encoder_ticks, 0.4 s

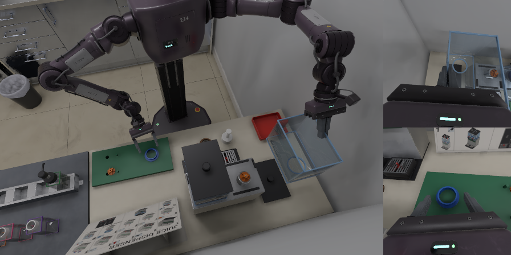R joints 47 77 -122 122 44 -38 -113, 377 -286 70, 75 1 -67, 1 -100 0, 82. L joints 102 44 -86 67 -68 -7 -77, 731 293 418, 61 -9 -79, -15 -99 -1, 3. Torso joints 799. Base. Camera 856 -222 1068, -44 16 -88, 39 92 -2
2579,2919,660,3440,2545,1611,761,82,3212,2546,1068,2807,1278,1974,1171,3,799,0,0,2048

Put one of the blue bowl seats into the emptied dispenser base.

2595,2860,651,3366,2523,1604,812,45,3210,2550,1071,2812,1280,1977,1174,0,801,0,0,2048
